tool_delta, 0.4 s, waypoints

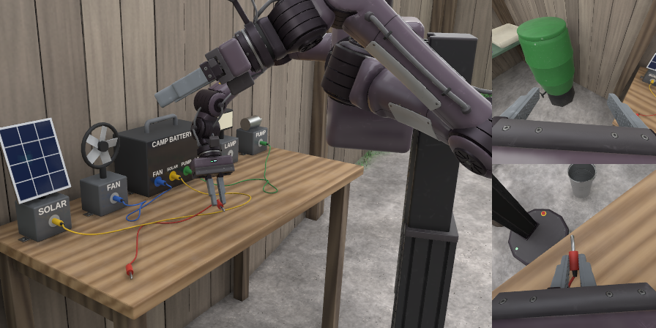R -66 537 1324, 20 83 -52, -93 0 -36, 14. L -105 142 755, -86 50 -5, 2 13 99, 110. Base. Camera 635, 1 31 95, 100 -2 0

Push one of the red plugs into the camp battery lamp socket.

R502496499499500500486 L499500493500501500500 B499500500
